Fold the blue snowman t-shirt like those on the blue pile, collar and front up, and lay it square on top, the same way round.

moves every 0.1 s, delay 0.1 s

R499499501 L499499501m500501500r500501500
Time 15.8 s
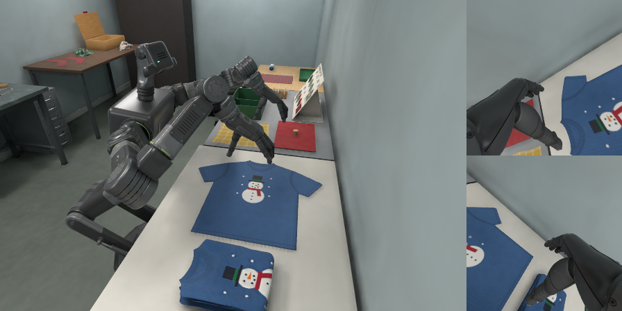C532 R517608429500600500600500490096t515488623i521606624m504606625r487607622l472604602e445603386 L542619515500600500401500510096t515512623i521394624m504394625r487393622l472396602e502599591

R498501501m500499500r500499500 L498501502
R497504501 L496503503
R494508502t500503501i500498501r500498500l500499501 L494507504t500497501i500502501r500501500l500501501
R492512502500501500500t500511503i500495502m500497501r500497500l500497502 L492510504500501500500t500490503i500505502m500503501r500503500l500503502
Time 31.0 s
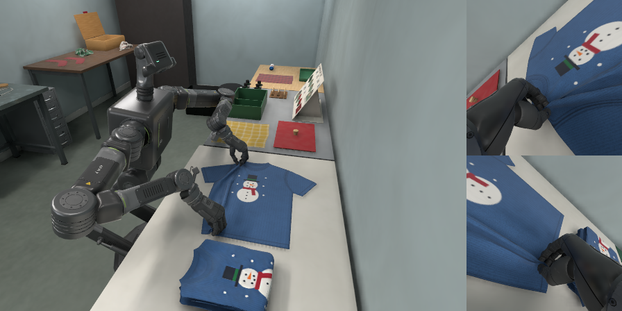C532 R489683428501600500598499479000t517543622i522558625m504557625r488553622l473555609e410620378 L511683530501600499402501521000t516456622i520441625m504443624r488447622l472445609e492635615

Rm501491496
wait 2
R500499501 L500499502
R500495501 L501495502
R501488500 L501489501
R502482500 L502483501t503475487
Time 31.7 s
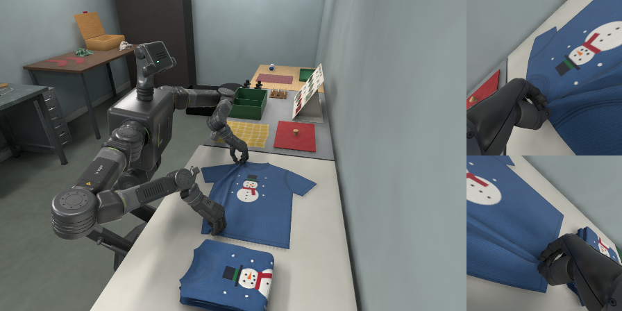C532 R489682428500600500598500479000t517543622i522558625m504557625r488553622l473554609e409620378 L511682530500600500402500521000t516456622i520441625m504443624r488447622l472445609e492634615

R502478500 L501479501
R501477500 L502476501
R501476500 L501476500l500501500
R502476500 L502476500
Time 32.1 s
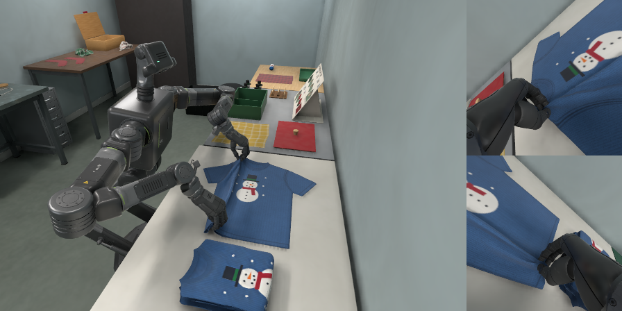C532 R490674428500600500598500479000t517543622i522558625m504557625r488553622l473554609e409619378 L512674530500600499402500521000t516456622i520441625m504443625r488447622l472445609e494629615

R502476500 L502477501501500501500
R502476500 L502476501
R502476500 L502476501
R502476500501499500500 L502476501
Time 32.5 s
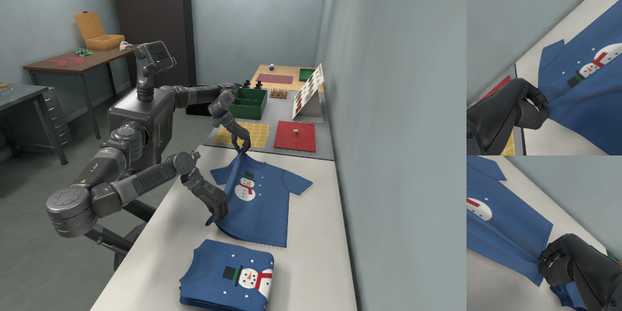C532 R491663427500600500598500479000t517543622i522558625m504557625r488553622l473554609e409618378 L513663530499600500402499521000t516456622i520441625m504443625r488447622l472446609e495624614

R502475500 L502476501
R502475499 L501476501
R502478500 L501478501
R501480500 L501480501
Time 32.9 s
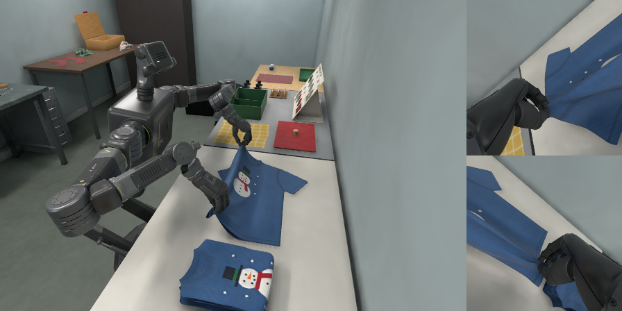C532 R492655427500600500598500480000t517543622i522558625m504557625r488553622l473554609e410617378 L514655530499600500402499521000t516456622i520441625m504443625r488447622l472446609e495619613

R501484501 L501484501
R501488501 L501489501
R500494501 L500494501
hold
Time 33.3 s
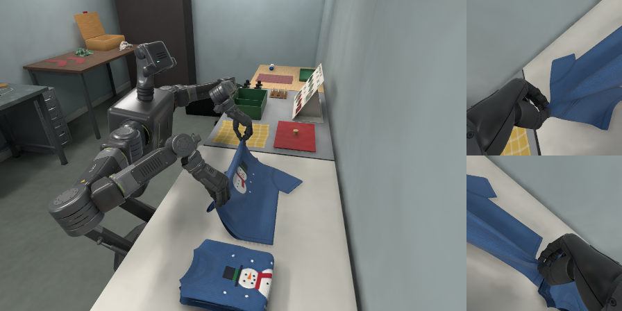C532 R493649427500600500598500480000t517543622i522558625m504557625r488553622l473554609e412617378 L514650530499600500402499521000t516456622i520441625m504443625r488447622l472446609e496616613

hold
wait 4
R499496500 L499496501
R499492500 L500493501500499499500
R500488501499500499500 L500488501
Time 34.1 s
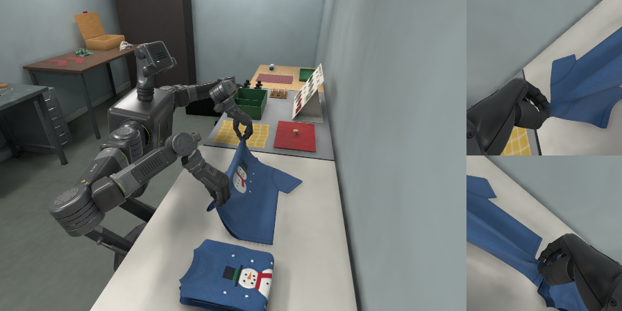C532 R493649426500600500598500480000t517543622i522558625m504557625r488553622l473554609e412617378 L514649530499600500402499521000t516456622i520441625m504443625r488447622l472446609e496616613

R500485501 L500486501500500498500
R501482501499500498500 L500482501499500498500
R501479501499500497500t502526487 L501479501499500498500
R500475501499500497500 L501475501499500497500
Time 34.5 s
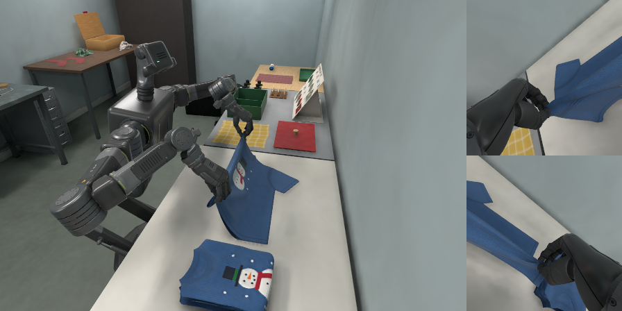C532 R493642426503600499598497480000t517544622i522558625m504557625r488553622l473554609e414617378 L515642530502600500402502520000t516456622i520441625m504443625r488447622l472446609e496612612

R501473500500500497500 L500474501500500497500
R501472500500500497500i498481492r500499500 L501472501499500497500
R501472500499500497500m500490496l500499500 L501473501499500497500
R501472501499500497500 L501473501499500497500
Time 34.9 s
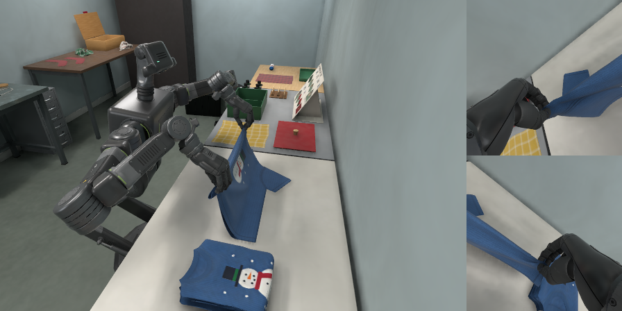C532 R494631426507600499598493480000t517544622i523559625m504558625r488552622l473554609e417615378 L516631530506600499402506520000t516456622i520441625m504443625r488447622l472446609e495607611

R501472501499500497500 L501473501499500497500e496480500
R501472501499500497500t502526486e510492501 L501472501499500497500e493473502
R501472500499500497500 L501472501499500496500
R501472500499500497500 L500472501499500496500i500519492
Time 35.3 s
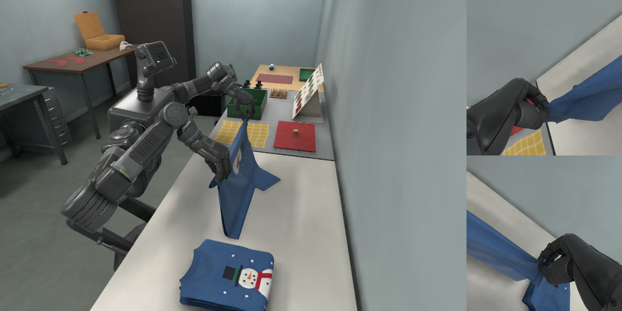C532 R495622426510599498597489480000t517544622i523559625m504557625r488552622l473553609e422613378 L517622529510599498403510520000t516456622i520441625m504443625r488447622l472446609e493598611

R501473500499500497500 L501473501499500497500
R501473501499500497500 L501473501500500497500t503475487
R501472501499500497500 L501473501500500497500e493480499
R501472501499500497500 L501472501499500497500e490477501
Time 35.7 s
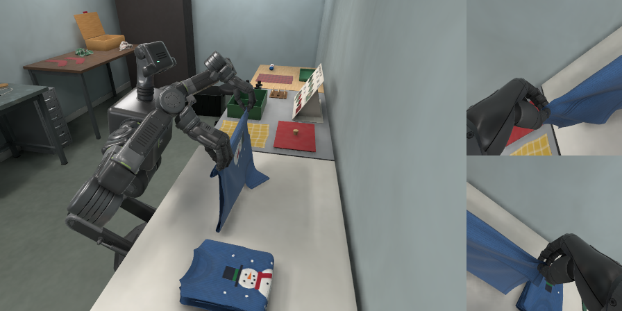C532 R496611426514599497597485480000t517544622i523559625m504557625r488552622l473553609e427610379 L517612529514599498403515520000t516456622i519441625m504443625r488447622l472446609e492593610

R501472501499500497500 L501472502499500497500m500508496e491481502
R500473501499500497500 L500473502499500497500e494485497
R501472500499500497500 L501473501499500496500
R501472500499500497500 L501472501499500496500
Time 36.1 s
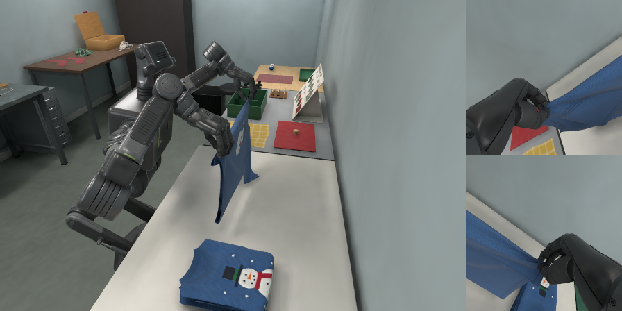C532 R497599425519598496596481480000t517544622i523559625m504557625r488552622l473553609e432606381 L519599529519598496404520520000t516456622i519441625m504443625r488447622l472446609e489586610

R501473500499500497500 L501473501499500497500
R500474501499500497500 L500474501499500497500
R500476501500500497500 L500477501499499497500
R500479501500500497500e503490503 L500479501
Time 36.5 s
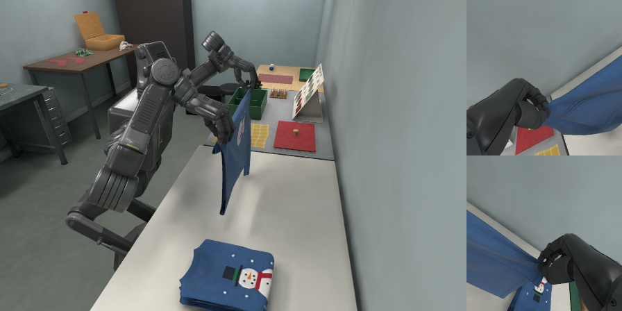C532 R498589425523597495595477480000t517544622i523559625m504557625r488552622l473553609e436602383 L519589529523597495405524520000t516455622i519441625m504443625r488447622l472446609e488582608

R500483501499500498500e501489503 L500483501500500498500
R500487501499501498500e498490502 L500487501
R500490501 L500490501500500498500
R499494501500500499500
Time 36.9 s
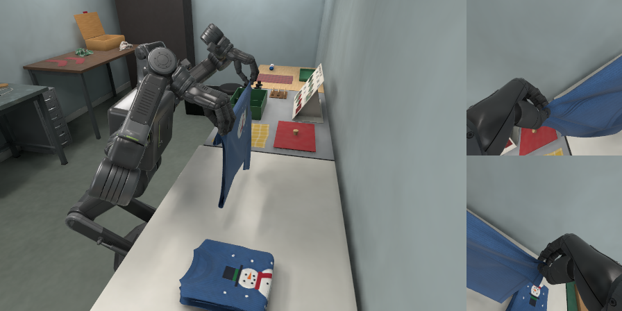C532 R498585425525597494595475480000t517545622i523559625m504557625r488552622l473553609e436598384 L520584529525597495405525520000t516455622i519441625m504443625r488447622l472446609e487579607

R499497501
hold
hold
hold
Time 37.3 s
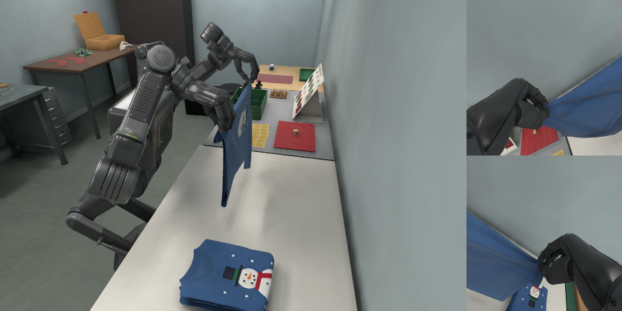C532 R498584425525597494595474480000t517545622i523559626m504557625r488552622l473553609e436598384 L520584529526597495405526519000t516455622i519441625m504443625r488447622l472446609e487579607

L498499502
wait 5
R498498503500499501500 L495499504499499501500e496497504
R498499505501498501500 L491499507499498502500e492494507
R499499508501496502500 L487498510500497502500e488490509
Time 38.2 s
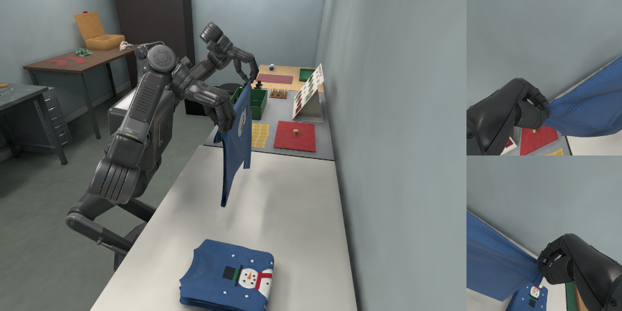C532 R498584426524597495595475481000t517545622i523559626m504557625r488552622l473553609e436598384 L518584530524597495405525518000t516455622i519441625m504443625r488447622l472446609e486578608

R500499509500495502500 L484499512500496502500e485488510
R501500509500494503500 L481500513501495503500e482485511
R501501510500494503500 L479502513501494503500e480484510
R501502510501494503500 L478503513500493504500e481486509
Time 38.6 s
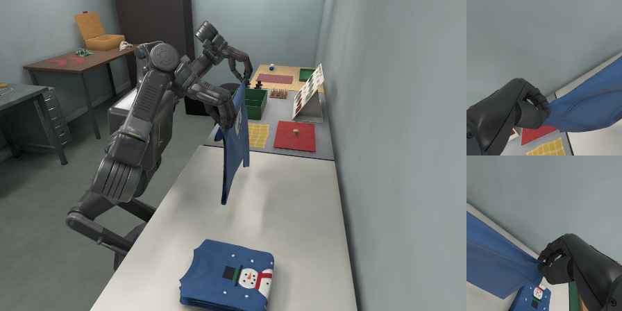C532 R499584429521598497597479488000t517545622i523559625m504557625r488552622l473553609e438597384 L511584534521598497403521512000t516456622i519441625m504443625r488447622l472446609e479572612

R502503509501494503500 L479504511500493504500e485490507
R504506507500494503500 L482506510500494504500
R506509506500494503500 L486508508501495503500
R507512505500495503500 L489512506500496503500
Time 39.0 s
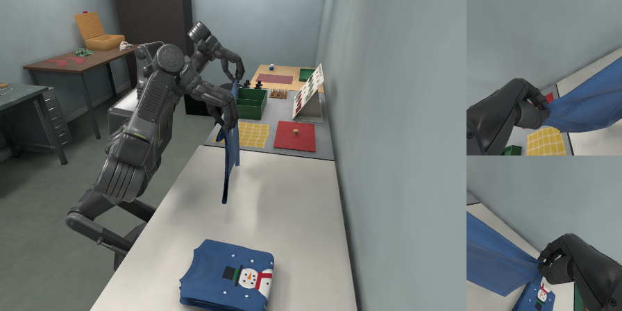C532 R501588432516599500599484497000t517545622i523559625m504557625r488552622l473553609e440598385 L504588538516599499401516503000t516456622i519441625m504443625r488447622l472446609e474570614

R506514504500496503500 L491514504500496503500e496498503
R504513503 L495514503e494497503
R502511502500499501500 L499510502e494497503
R504508501 L503508501e498500502
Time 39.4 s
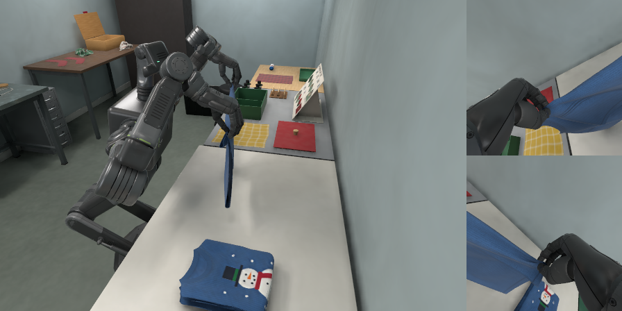C532 R502593433514599500599486500000t517545622i523559625m504557625r488552622l473553609e440601384 L502593539514599499401514500000t516456622i519441625m504443625r488447622l472446609e473569616

R508506500 L508507501
R512505500 L512506501
R515505501 L515506501
R517505501 L516505501
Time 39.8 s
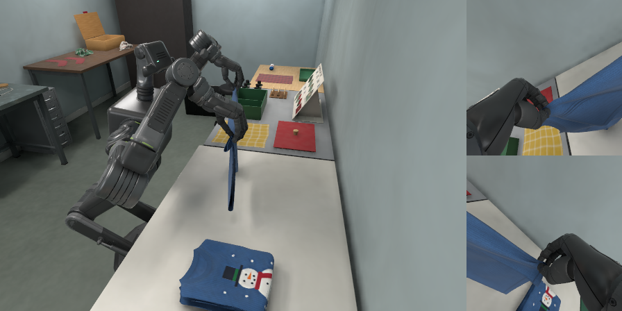C532 R508596433513599500599487500000t517545622i523559625m504557625r488552622l473553609e441602384 L507596539514599499401514500000t516456622i519441625m504443625r488447622l472446609e474571616

R517505501 L517505501
R516505501 L516505501
R514505501 L515506501
R512506501 L513506501
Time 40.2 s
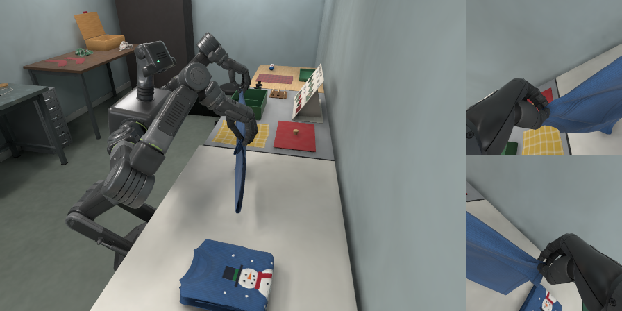C532 R514598433513599500599487500000t517545622i523559625m504557625r488552622l473553609e444602385 L514598539514599499401514500000t516456622i519441625m504443625r488447622l472446609e477574616

R511507501 L511507501
R511507501 L510507501
R511507500 L510508501
R511508500 L511508501
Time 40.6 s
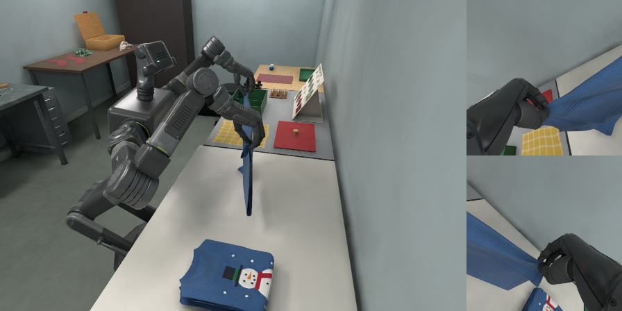C532 R519601433513599500599487500000t517545622i523559625m504557625r488552622l473553609e446604386 L518601539514599499401514500000t516456622i519441625m504443625r488447622l472446609e478576616

R510508501 L511508501
R510508501 L510508501
R510508501 L510509501
R510508501 L510509501
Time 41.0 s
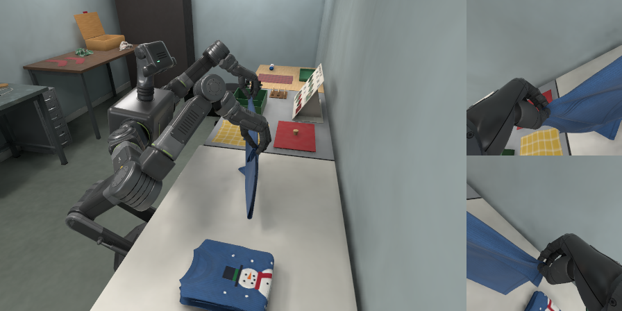C532 R523605433513599500599487500000t517545622i523559625m504557625r488552622l473553609e447605386 L523605539514599499401514500000t516456622i519441625m504443625r488447622l472446609e480578616

R510508501 L510509501
R510509500 L510509501
R510510501 L510509501e502502498
R510510501 L510510501
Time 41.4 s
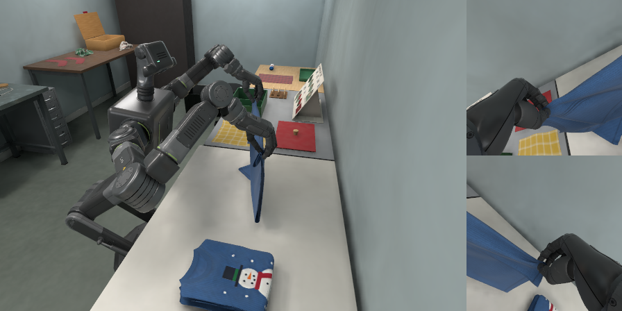C532 R528610433513599500599487500000t517545622i523559625m504557625r488552622l473553609e449607387 L528610539514599499401514500000t516456622i519441625m504443625r488447622l472446609e482580616

R509510501 L509510501
R509509500 L509510501
R508509500 L508510501
R507509501 L507509501
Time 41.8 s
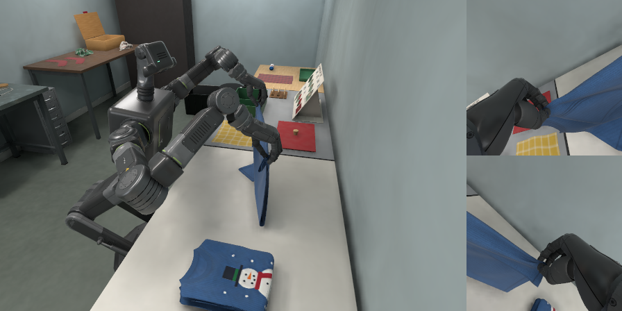C532 R532614433513599500599487500000t517545622i523559625m504557625r488552622l473553609e450609387 L532614539514599499401514500000t516456622i519441625m504443625r488447622l472446609e483582616

R506508501 L506508501e507510498
R505506501 L505507500
R504505500 L504505500
R503504500 L503504501
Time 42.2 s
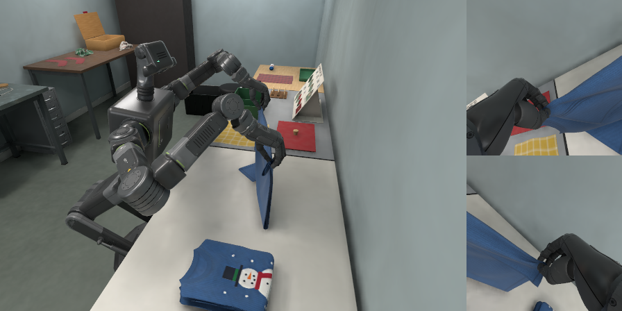C532 R535617433513599500599487500000t517545622i523559625m504557625r488552622l473553609e451610387 L534617539514599499401514500000t516456622i519441625m504443625r488447622l472446609e485585616

R502502500 L502502501
hold
hold
L499499501
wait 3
R499499501
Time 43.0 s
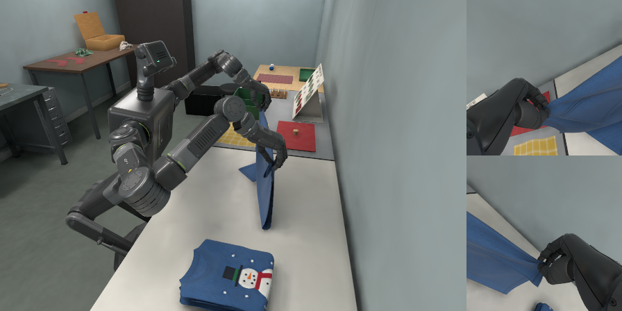C532 R535618433514599500599486500000t517545622i523559625m504557625r488552622l473553609e451610387 L535618539514599499401514500000t516456622i519441625m504443625r488447622l472446609e485586616

hold
L500499501
R502499501500499499500 L503500501501499500500
R507500501 L506502500
R512502501 L511503500
R515504500 L515505500
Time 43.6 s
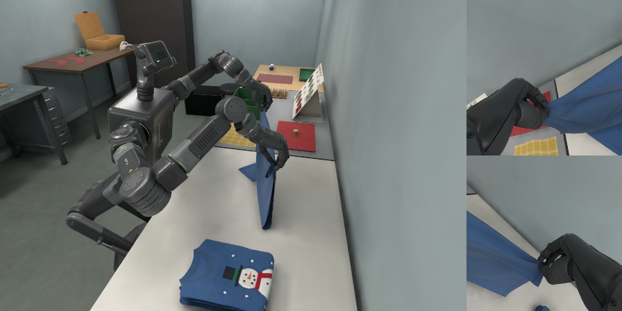C532 R538619433514599501599486501000t517545622i523559625m504557625r488552622l473553609e453610388 L538619539514599500401514499000t516456622i519441625m504443625r488447622l472446609e486586615

R517506500 L517506501
R517507501 L516507501
R516507501 L516507501
R515507500 L516508502
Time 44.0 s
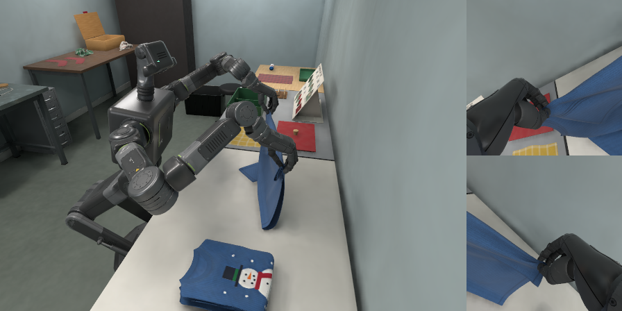C532 R545622433514599501599486501000t517545622i523559625m504557625r488552622l473553609e457611390 L545622539514599500401514499000t516456622i519441625m504443625r488447622l472446609e488589614

R515508500 L515509501
R514510501e507501504 L514510501
R514511501 L513511501
R513512501 L513513501
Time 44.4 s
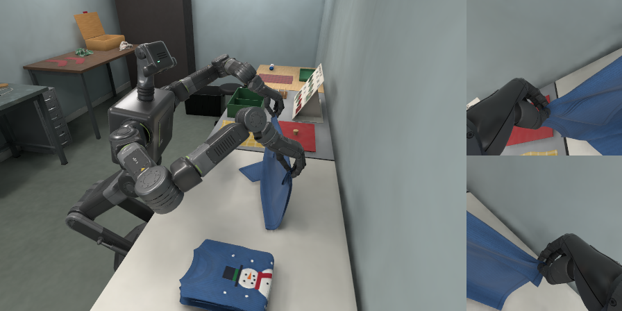C532 R551626433514599500599486501000t517545622i523559625m504557625r488552622l473553609e460612392 L551627539514599500401514499000t516456622i519441625m504443625r488447622l472446609e490592613

R513512501 L512513501
R512513500 L512513500
R512513500 L512513501
R512513501 L513512501e504504496
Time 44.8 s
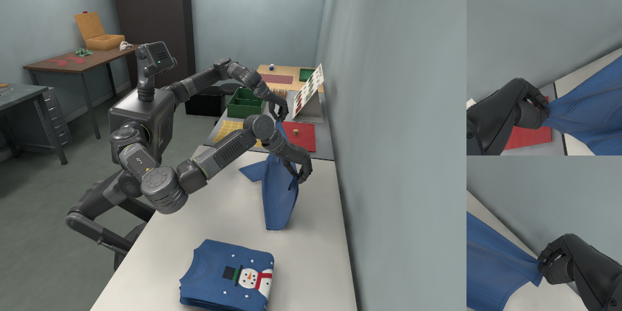C532 R557632433514599500599486501000t517545622i523559625m504557625r488552622l473553609e462614394 L556632539514599500401514499000t516456622i519441625m504443625r488447622l472446609e492595611

R512512501 L513512501
R511510500 L511511501
R509508500 L508509501
R506505500 L505505501
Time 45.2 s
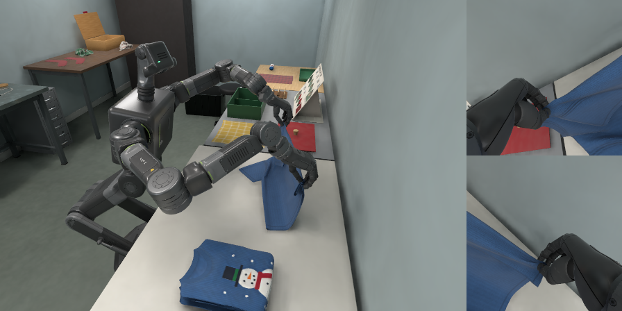C532 R562637433514599500599486501000t517545622i523559625m504557625r488552622l473553609e465616396 L562637539514599500401514499000t516456622i519441625m504443625r488447622l472446609e493596610

R502502501
hold
hold
hold
hold
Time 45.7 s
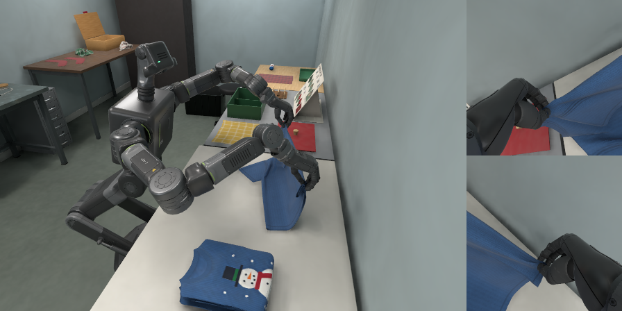C532 R562638433514599500599486501000t517545622i523559625m504557625r488552622l473553609e465616396 L562638539514599500401514499000t516456622i519441625m504443625r488447622l472446609e494597610

L500499500
hold
R499498500
hold
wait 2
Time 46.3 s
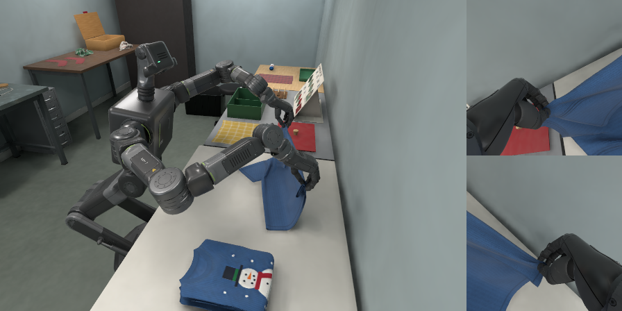C532 R562637433514599500599486501000t517545622i523559625m504557625r488552622l473553609e465616396 L562638539514599500401514499000t516456622i519441625m504443625r488447622l472446609e494597610

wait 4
R497499500499500500500 L497499501
R494500500499500499500 L494499501
R491501500 L492500501
R489502500500500498500 L489501501500500499500
R487503500500500497500 L487503500
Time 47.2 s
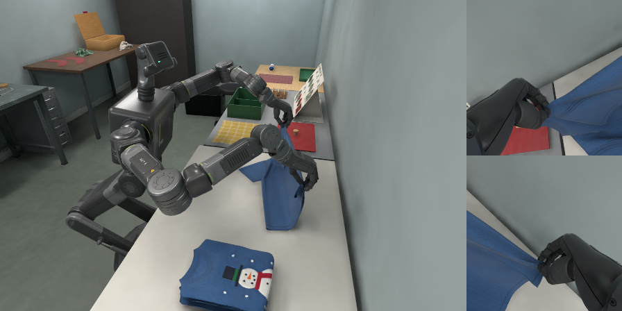C532 R560638433515599500599485501000t517545622i523559625m504557625r488552622l473553609e463617394 L560638539514599500401514499000t516456622i519441625m504443625r488447622l472446609e493597611

R485505501500500496500 L485505501500500499500
R484506501500500496500 L484506501500500499500
R483506500500500496500 L484507501500500498500
R483506500500500496500 L484507500
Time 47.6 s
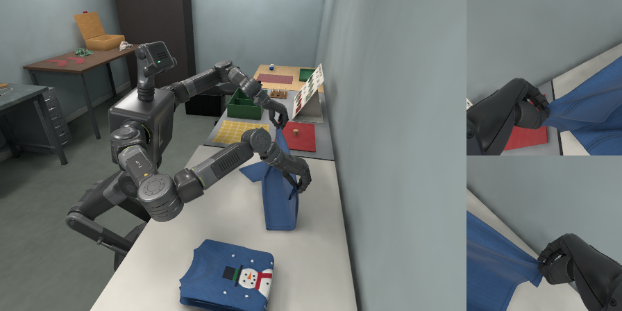C532 R554641433521598500598479501000t517545622i523559626m504557625r488552622l473553609e456619390 L554641539516599500401516499000t516456622i519441625m504443625r488447622l472446609e492598613

R483507501500500496500 L484507501500500499500
R484508501500500495500 L484507501500500499500
R484509501500500495500 L485508501
R484510501500500495500 L485510501500500499500
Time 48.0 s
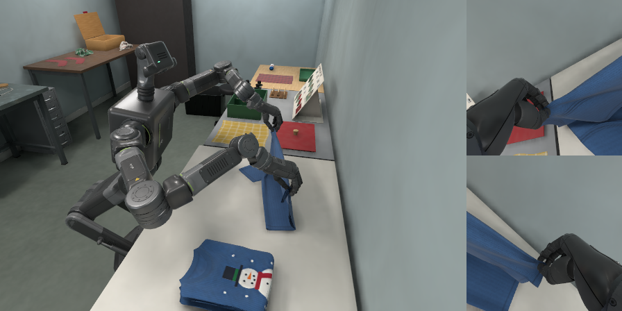C532 R549644433527596500596473500000t517545622i523559626m504557625r488552622l473553609e449621386 L548644539518598500402518499000t516456622i519441625m504443625r488447622l472446609e491599615

R485510500500500495500 L485510501500500499500
R486510500500499495500r500499500 L486511501500500499500
R485511500500499495500 L486511501500500499500
R485511501500500495500 L486512501500500499500
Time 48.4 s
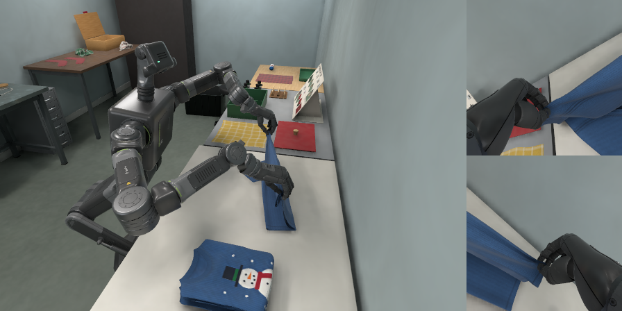C532 R544648432534594500594466501000t517545622i523559626m504557625r488551622l473553609e442624383 L543648539519598500402519499000t516456622i519441625m504443625r488447622l472446609e491601617

R485512501500500495500 L486511501
R486512501500500495500 L486511501
R486512500500500495500i497480492 L486511501
R486511501500500495500 L487511500
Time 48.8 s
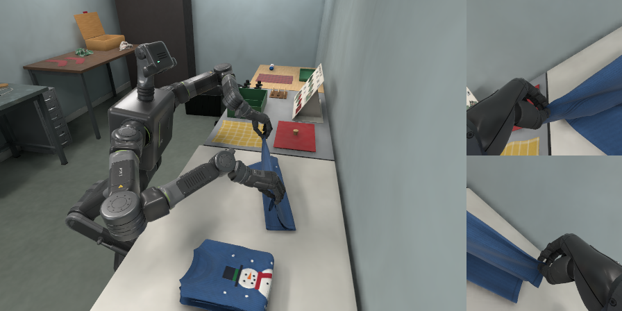C532 R538654432541591500591459501000t517545622i523559626m504557625r488551622l473553609e435625381 L537654539520598500402520500000t516456622i519441625m504443625r488447622l472446609e491603617

R486511501500500495500 L487511501
R486511500500500496500 L486511501
R486511501500500496500 L486511501
R486511500500500496500 L487511501e501503499
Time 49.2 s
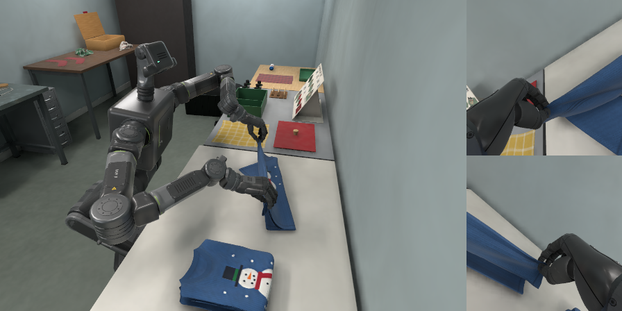C532 R533658432546589500589454501000t516545622i522559626m504557625r488551622l473553609e429626380 L533658539520598500402520500000t516456622i519441625m504443625r488447622l472446609e491606618

R487511501500500495500 L488511501e501502499
R490508502e490507499 L490509501
R492506502500499498500e491516501 L492506501
R495504502499499498500m501490495e492522502 L494504501
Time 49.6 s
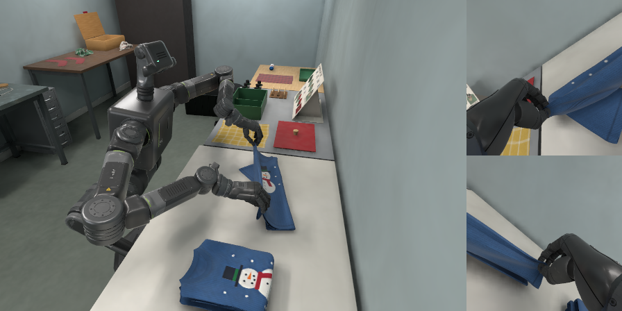C532 R529662433551586500586449500000t516545622i522559626m504557625r488551622l473553609e424629379 L528662539520598500402520500000t516456622i519441625m504443625r488447622l472446609e492607617

R496503504499499498500e493528504 L495503500
R495503502500500498500e490534506 L495503501
R494505503500500498500e488545511 L494505501
R491507501500500497500e481559519 L491507501500500499500
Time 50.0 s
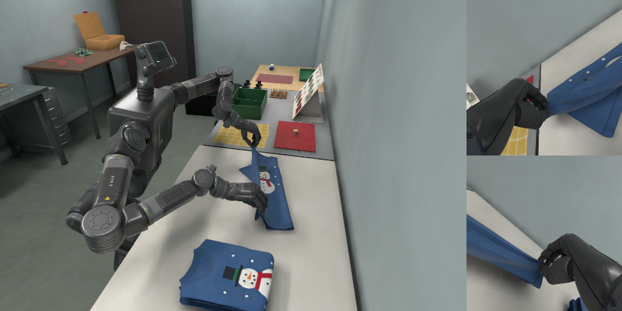C532 R527664434553585500585447502000t516545622i521559626m504557625r488551622l473553609e420642382 L526664539520598500402520499000t516456622i519441625m504443625r488447622l472446609e492608617

R489509498500501497500e476561524 L489509500
R488510495500501497500e476549523 L490508500
R491507496500501497500e482533519 L493506501
R494505499e488522514 L494505501
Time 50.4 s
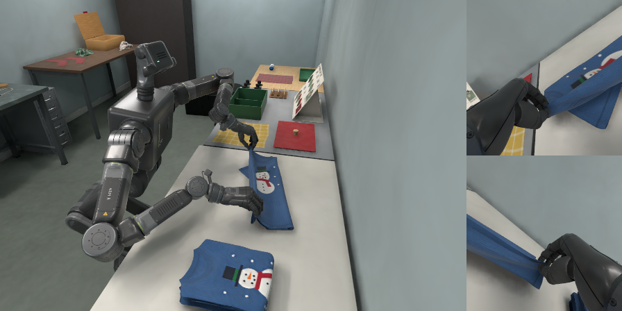C532 R523668433556583500583444501000t516545622i521559626m504557625r488551622l473553609e412662390 L523668539521598500402521500000t516456622i519441625m504443625r488447622l472446609e493610616

R496501500e493513509 L496503501
R498500501499500499500e497506504
hold
hold
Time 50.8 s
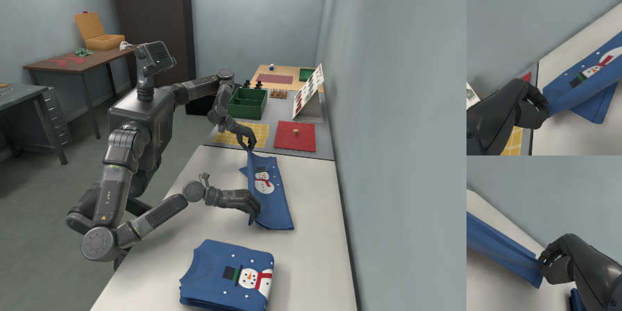C532 R522669432557582500582443501000t516545622i521559626m504557625r488551622l473553609e410665392 L522669539521598500402521500000t516456622i519441625m504443625r488447622l472446609e493610616

hold
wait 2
L500498501
hold
hold
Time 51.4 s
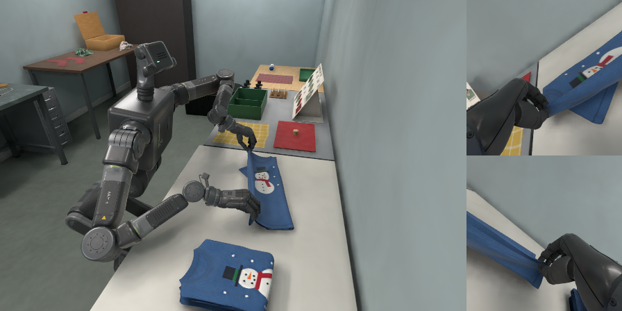C532 R523669432557582500582443501000t516545622i521559626m504557625r488551622l473553609e410665392 L522669539521598500402521500000t516456622i519441625m504443625r488447622l472446609e493610616

hold
R498501501501501500500 L499501500
R498503501e498509507 L498503500499500500500
R498505501e497513510 L496504500
R498506501e496514511 L494505501
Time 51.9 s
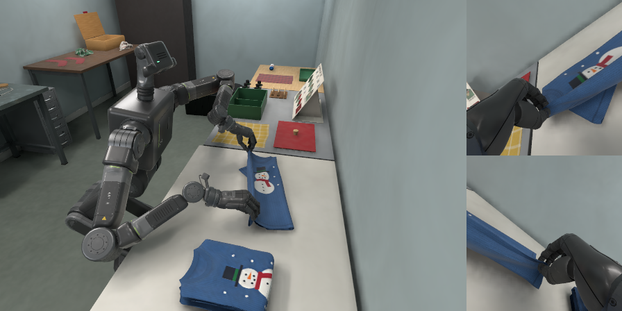C532 R522671432557582500582443500000t516545622i521559626m504557625r488551622l473553609e409668394 L521670539520598500402520500000t516456622i519441625m504443625r488447622l472446609e493611616

R497507501e494514512 L493505501
R496508501e492514513 L493506501
R495508501e492512512 L493506500
R494508500e491510511 L492506501
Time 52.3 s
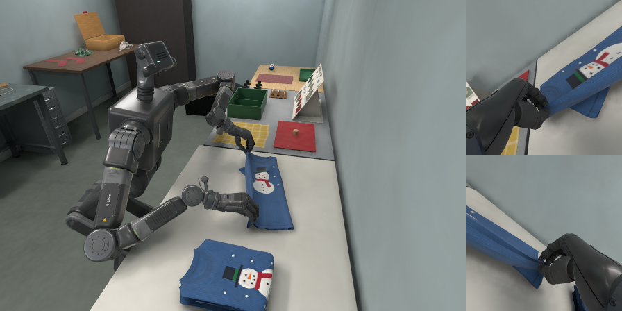C532 R521674433557582500582443500000t516545622i521559626m504557625r488551622l473553609e406673399 L519673539521598500402521500000t516456622i519441625m504443625r488447622l472446609e493613616

R494507500500500501500e491508508 L492506501
R493506501e491504506 L492505501
R492505501500500501500e491502503 L492505500
R491505501500500501500e490500502 L492505500500500501500
